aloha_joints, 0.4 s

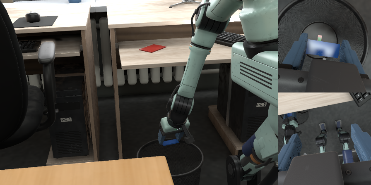R joints -41 45 -26 76 -4 61 23, 430 7 868, 0 0 -100, 0 -100 0, 94. L joints 3 103 -38 74 -8 -35 32, 350 279 364, 49 10 -87, 20 -98 0, 61. Torso joints 276. Camera -742 484 1041, 91 -8 -40, -10 -99 -3
[0.045, 1.792, -0.671, 1.296, -0.136, -0.609, 0.559, 0.65, -0.718, 0.793, -0.453, 1.332, -0.072, 1.060, 0.400, 1.00, 0.276]

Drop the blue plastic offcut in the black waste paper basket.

[0.060, 1.769, -0.672, 1.313, -0.168, -0.617, 0.566, 1.00, -0.718, 0.793, -0.453, 1.332, -0.072, 1.060, 0.400, 1.00, 0.276]
